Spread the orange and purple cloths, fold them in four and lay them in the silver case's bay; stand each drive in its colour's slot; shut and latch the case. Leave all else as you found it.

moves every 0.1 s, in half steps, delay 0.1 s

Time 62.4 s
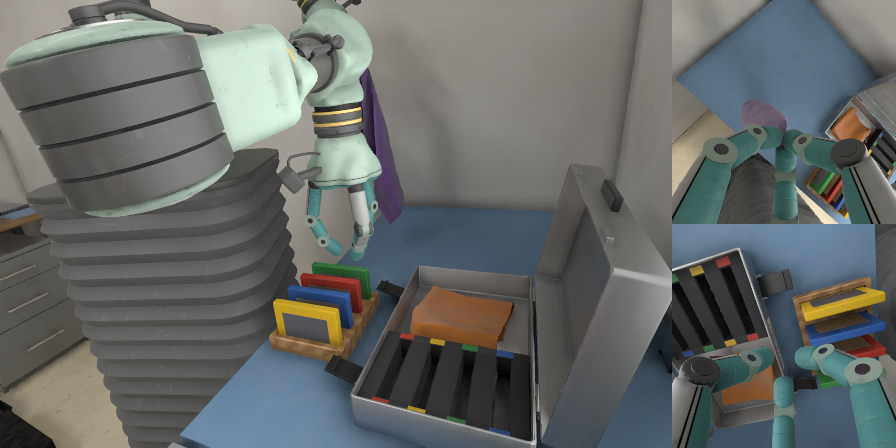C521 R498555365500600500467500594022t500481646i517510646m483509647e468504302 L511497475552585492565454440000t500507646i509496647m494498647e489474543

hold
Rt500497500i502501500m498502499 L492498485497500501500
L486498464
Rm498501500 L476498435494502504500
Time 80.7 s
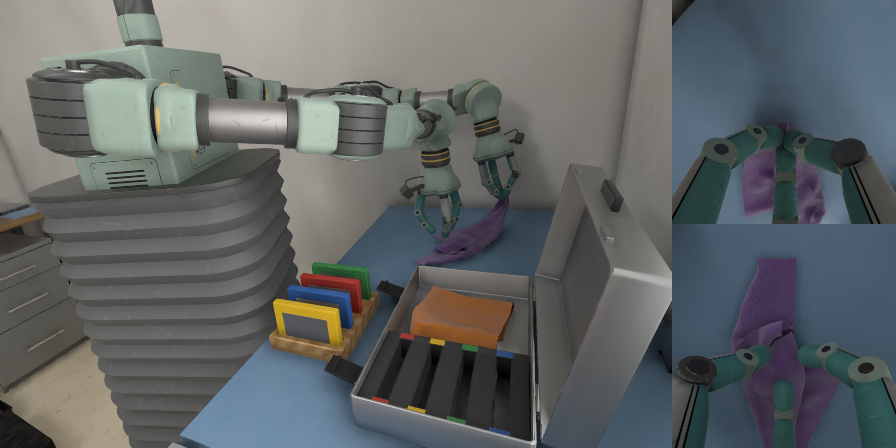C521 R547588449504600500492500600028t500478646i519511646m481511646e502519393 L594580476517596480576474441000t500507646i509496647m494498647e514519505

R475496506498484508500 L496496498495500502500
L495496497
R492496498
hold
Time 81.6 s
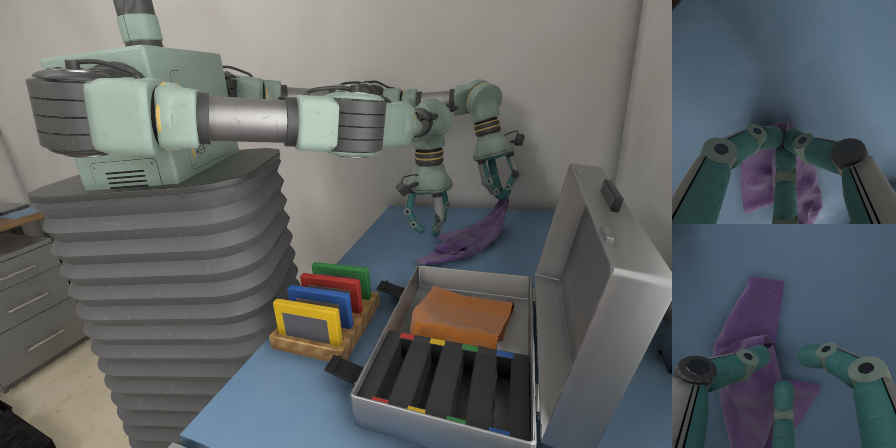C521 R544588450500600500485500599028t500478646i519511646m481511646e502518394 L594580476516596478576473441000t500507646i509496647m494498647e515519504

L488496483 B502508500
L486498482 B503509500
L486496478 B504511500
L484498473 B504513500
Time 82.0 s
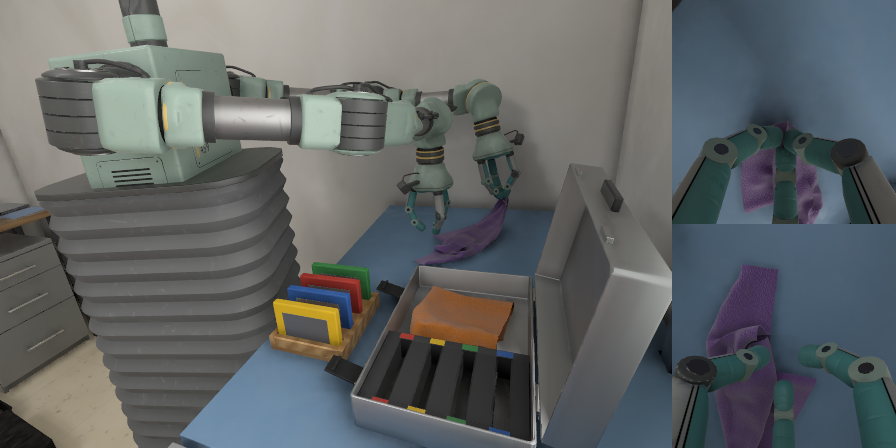C521 R546588454500600500485500599028t500478646i519511646m481511646e503518398 L594580476516596478576473441000t500507646i509496647m494498647e516520509

L484496468 B504514500
L482496467 B504514500
L482494467 B504515500
R496496498 L481494466 B504515500
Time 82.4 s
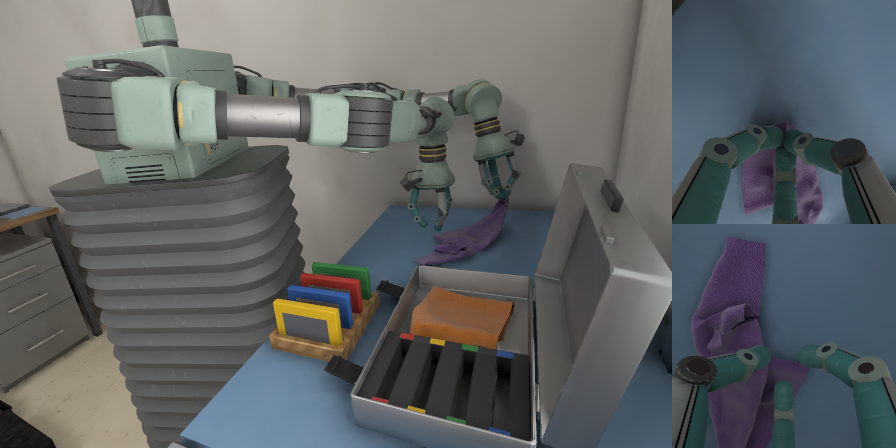C521 R548588460500600500485500599028t500478646i519511646m481511646e506519404 L594580476516596478576473441000t500507646i509496647m494498647e518521516

L482496469 B504514500
L483496470 B504513500
L485496471 B504511500
L488496474 B503510499
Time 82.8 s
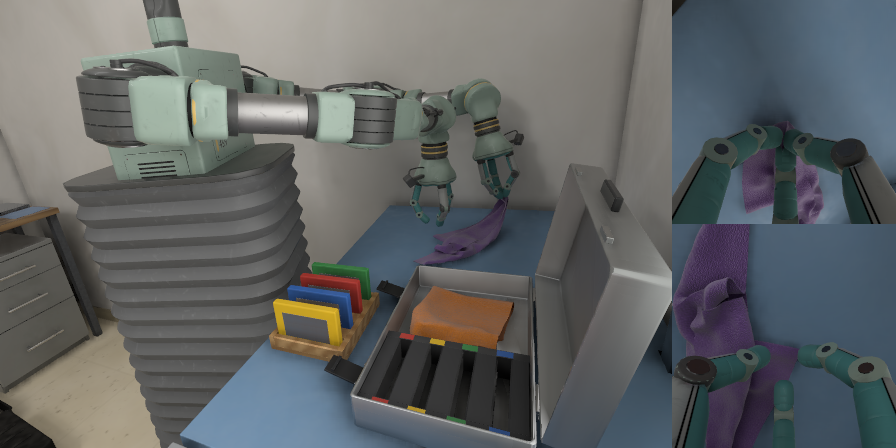C521 R551588465500600500485500599028t500478646i519511646m481511646e508518409 L594580476516596478576473441000t500507646i509496647m494498647e520521521

L489498481 B502508500
L489496486 B502506500
hold
L495496496
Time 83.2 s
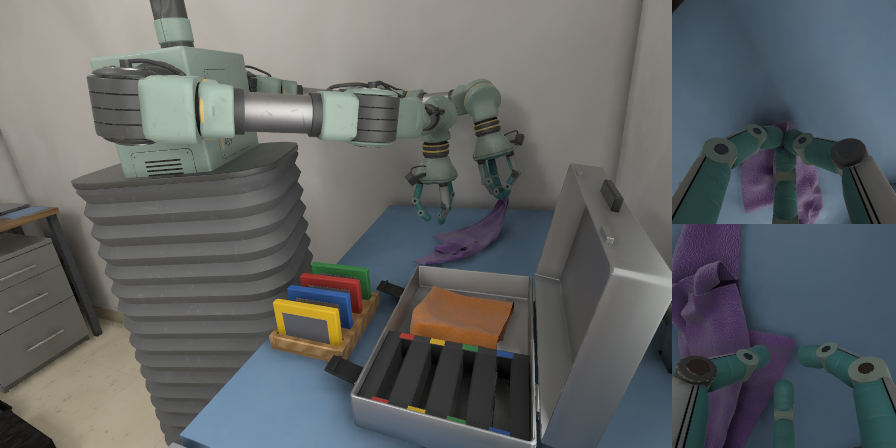C521 R552588468500600500485500599028t500478646i519511646m481511646e509518411 L594580476516596478576473441000t500507646i509496647m494498647e522522523

hold
hold
hold
hold
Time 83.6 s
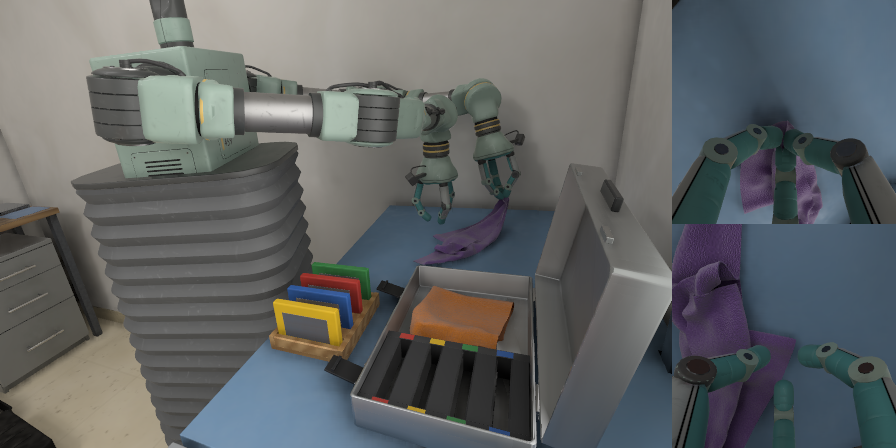C521 R552588467500600500485500599028t500478646i519511646m481511646e509518411 L594580475516596478576473441000t500507646i509496647m494498647e522522523

R498508499
R500522500500498500500
R504538502500496500500
R505546503500494500500
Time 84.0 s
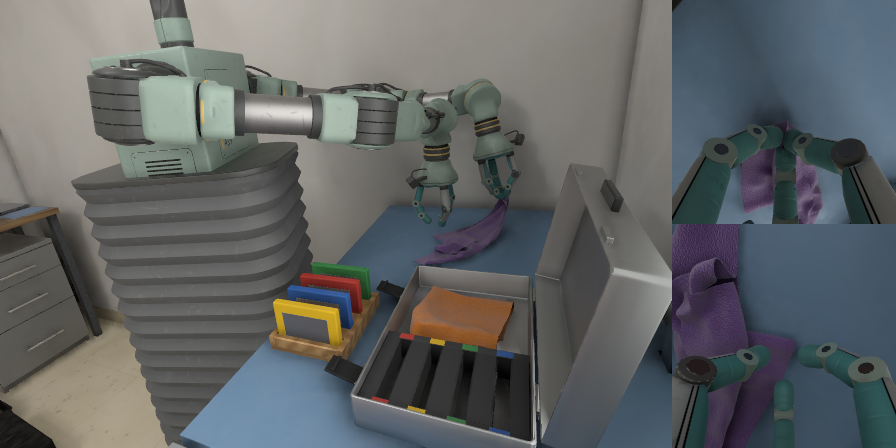C521 R552592468500600500483500599028t500478646i519511646m481511646e508521413 L594580476516596478576473441000t500507646i509496647m494498647e522522523

R504544502
R499536502500496500500
R498524499
R496514498
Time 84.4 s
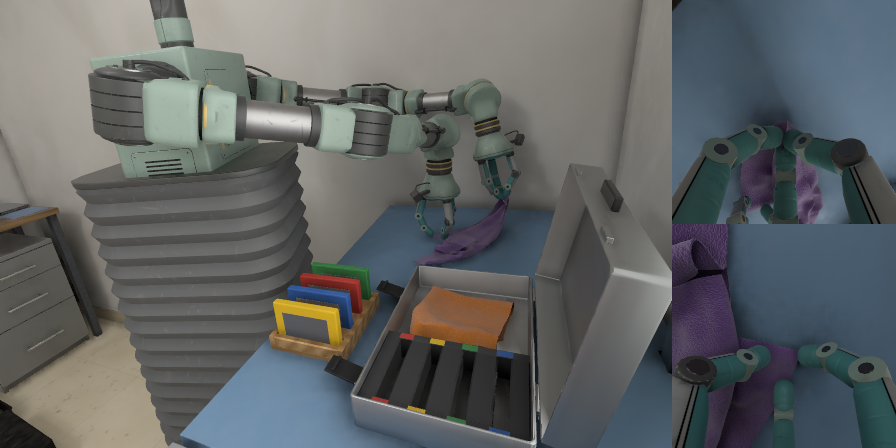C521 R553599469500600500481500598028t500478646i519511646m481511646e506525418 L594580476516596478576473441000t500507646i509496647m494498647e522522523

R497506496
Rm500500501
Rt500499501
Ri499500500
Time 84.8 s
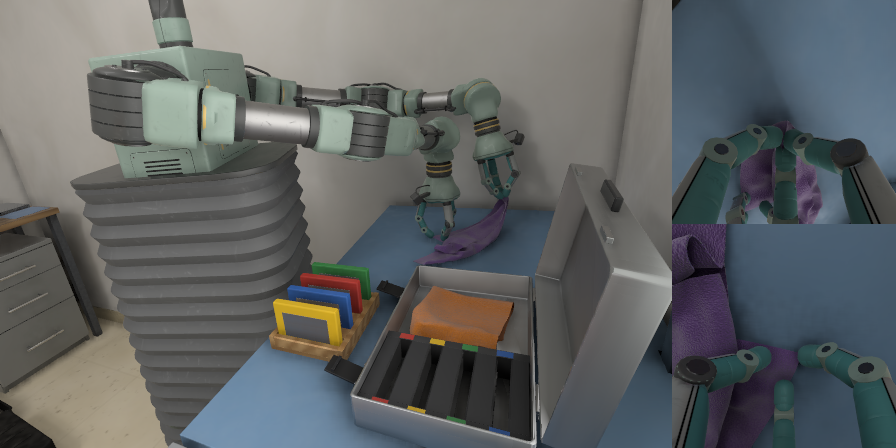C521 R554600469500600499481501598027t500479646i519511646m482511646e506525419 L594580476516596478576473441000t500507646i509496647m494498647e522522522

Rt500503500i494497498m504498499
Rt500506498i490494496m508495497
Rt500510496i486492493m512493494
R495502497502500501500t500508497m511494495
Rt500506498 L496496498
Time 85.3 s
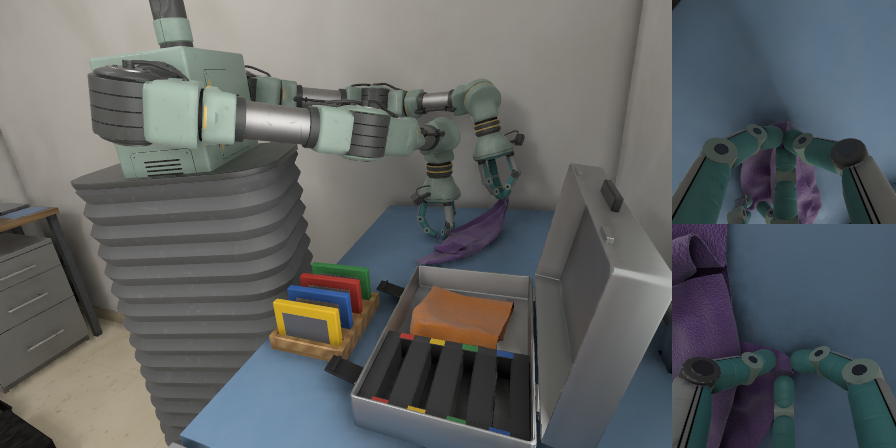C521 R554600468500600499481501598006t500488643i508505642m491505642e506526419 L594580476516596478576473441000t500507646i509496647m494498647e522522522

Ri495497498m505497498
hold
Rt500504499
Rt500507497i491495495m509495495
Rt500514493i483490488m518490488
R495500497t500517490i479487484m521487484
Rt500517490i478487484m522487484
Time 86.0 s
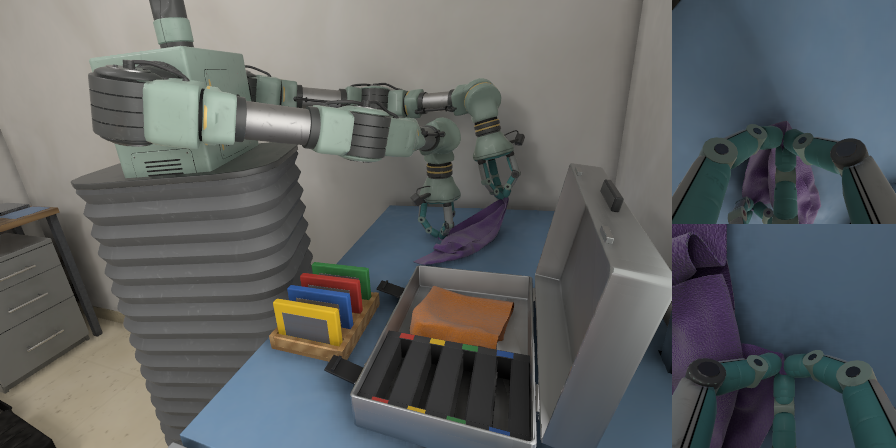C521 R554600469500600500481500598003t500490643i507504642m492505642e506526419 L594580476516596478576473441000t500507646i509496647m494498647e522522523

Rt500517490
Ri478487483m522487483
Rt500518490
hold
R495496496
R497488496
R500476496
R503460495i477486482m522487483
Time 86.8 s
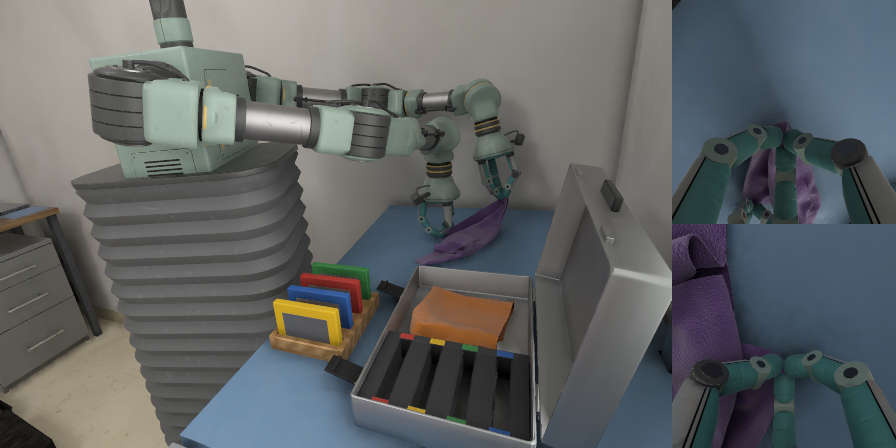C521 R554599469500600500481500598001t500491643i507504643m493504642e506525418 L594580476516596478576473441000t500507646i509496647m494498647e522522522

R502456492
R501460494t500518489
R498474495
hold
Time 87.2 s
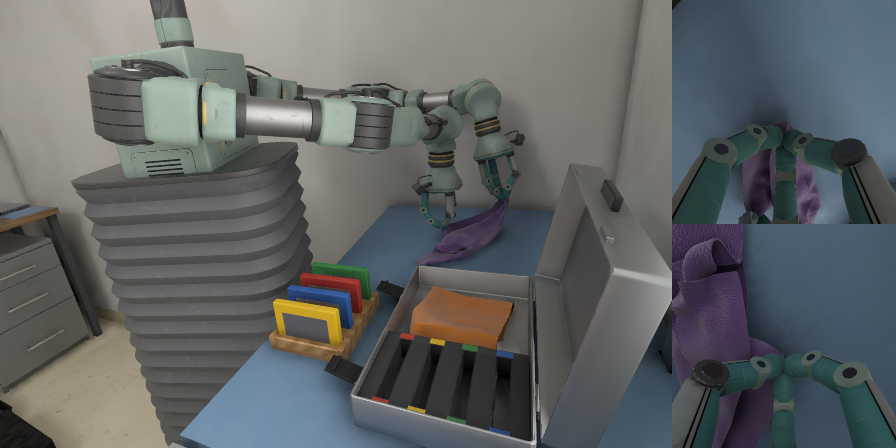C521 R555592468500600500481500598001t500491643i507504643m493504643e508521416 L594580476516596478576473441000t500507646i509496647m494498647e522522523

hold
R496496498
hold
B500499500
B497491500
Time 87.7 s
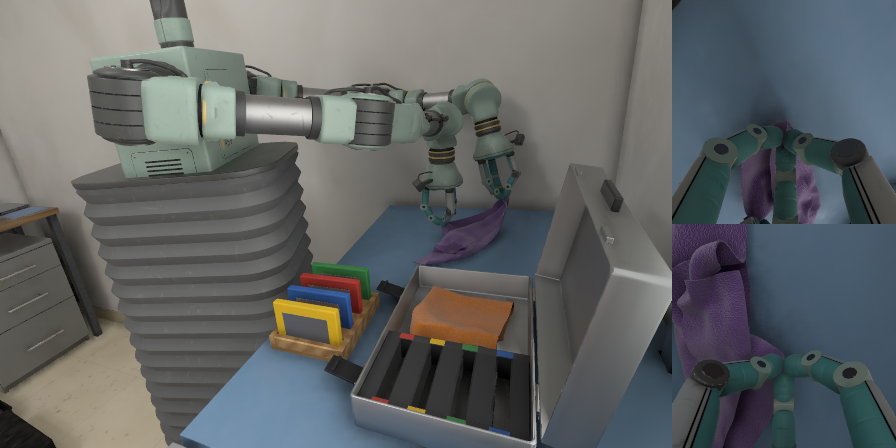C521 R555592468500600500481500598001t500491643i507504643m493504643e508520416 L594580476516596478576473441000t500507646i509496647m494498647e522522522

B493476501
B490464502
B489459502
B490464501
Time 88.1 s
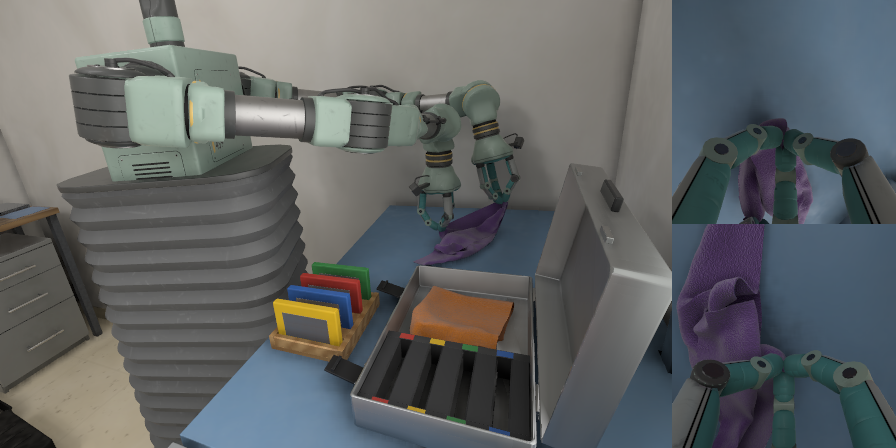C521 R550591456500600500480500598001t500491643i507504643m493504643e503520402 L588580463516596478577473441000t500507646i509496647m494498647e516521510

B493478501
hold
hold
hold
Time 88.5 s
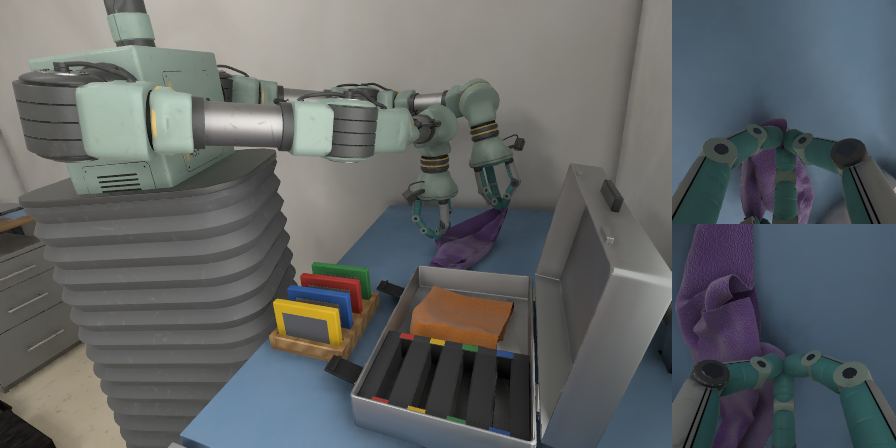C521 R547592452500600500480500598001t500491643i507504643m493504643e500521400 L586580460516596477577473442000t500507646i509496647m494498647e513522505

hold
hold
hold
hold
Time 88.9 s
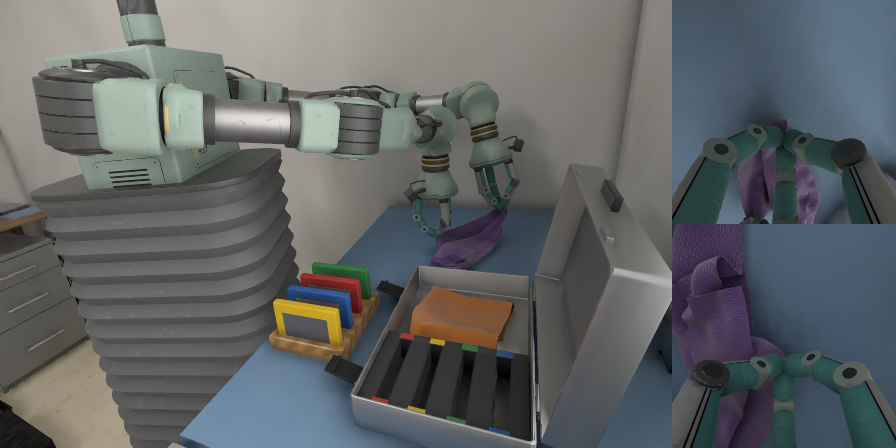C521 R547591450500600500480500598001t500491643i507504643m493504643e501520398 L586580458516596478577473441000t500507646i509496647m494498647e514521505

hold
hold
hold
hold
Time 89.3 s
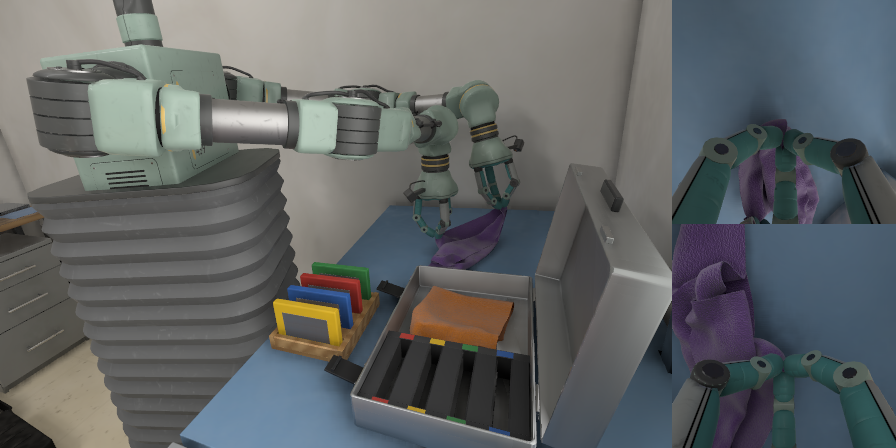C521 R547592451500600500480500598001t500491643i507504643m493504643e500520399 L586580459516596478577473442000t500507646i509496647m494498647e513522506

hold
R500486491501498498500 L497488496500492500500
R504474487501494494500 L499478502497480501500
R514456480501488489500 L504464506494464504500
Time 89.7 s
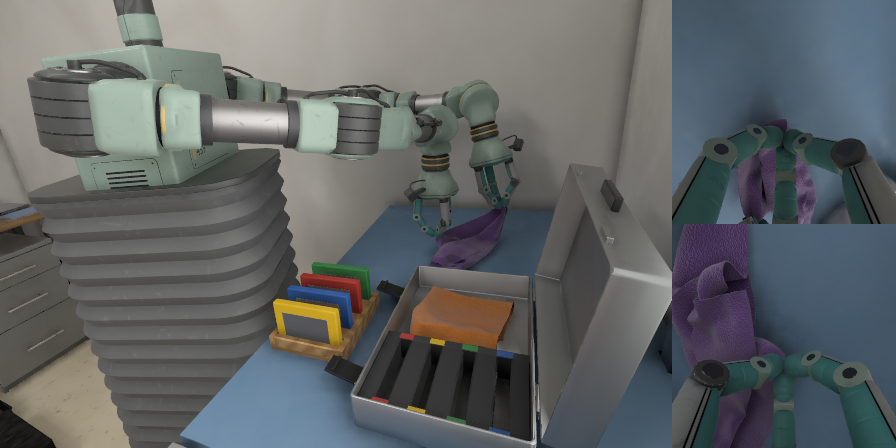C521 R548590450501600500479500598001t500491643i507504643m493504643e501519397 L586579459517596478580473446000t500507646i509496647m494498647e514521506

R519444474500484487500 L505452507490450506500
R525432467501480485500 L508442506489440508500
R525428466499480484500 L508438506488434507500
R526424464499478484500 L510438507488432507500
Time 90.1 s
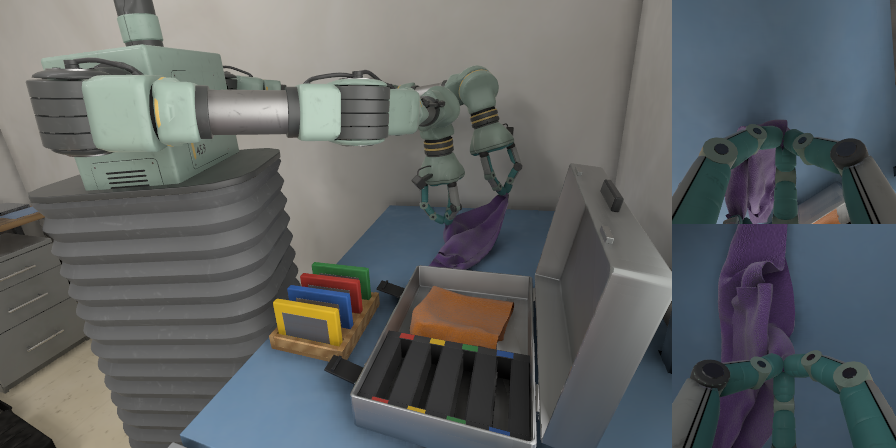C521 R553579445511599501467503594000t500491643i507504643m493504643e504512388 L588569461521595478595475480000t500507646i509496647m494498647e514517507

R527424466499480484500 L509436509486432506500
R528426465497478483500m522487482 L509436509485434508500
R528426465497478483500 L509438509485434508500
R528426465497480483500 L509438509483434507500
